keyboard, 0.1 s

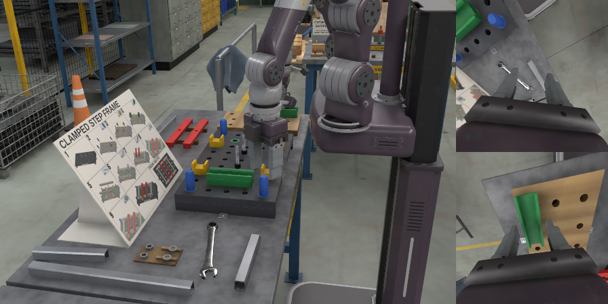R 190 589 1789, 0 100 0, -22 0 -98, 56. L 68 471 971, 0 100 1, 59 0 -81, 55. Base. Camera 643, -1 40 91, 100 3 0

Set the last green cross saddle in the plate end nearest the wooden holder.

R> f9
